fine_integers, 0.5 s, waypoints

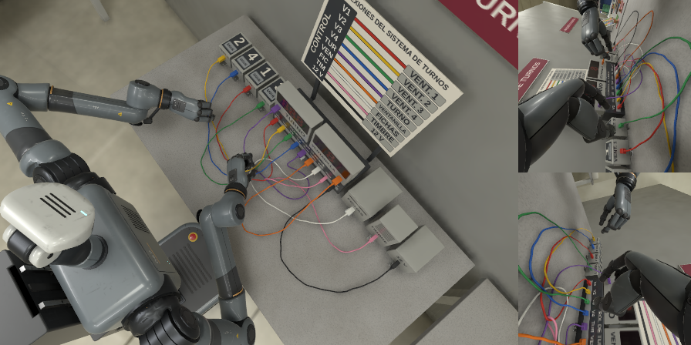R 478 48 963, 71 4 -70, 22 94 28, 18, tips 17 22 123, 26 70 125, 6 44 75, -13 40 67. L 476 287 967, 69 -1 -73, -27 92 -27, 17, tips 16 -23 124, 26 -70 125, 6 -43 74, -13 -40 67. Base. Camera 289 -247 1982, 18 24 -95, 80 -60 0
47781,4841,96342,4034,23274,2220,1786,1682,2248,12329,2561,6996,12473,560,4373,7475,-1310,4022,6657,47610,28666,96670,-4607,23471,-2020,1737,1637,-2273,12372,2559,-6971,12472,560,-4347,7447,-1309,-4016,6684,0,0,0

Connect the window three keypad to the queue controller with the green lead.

done
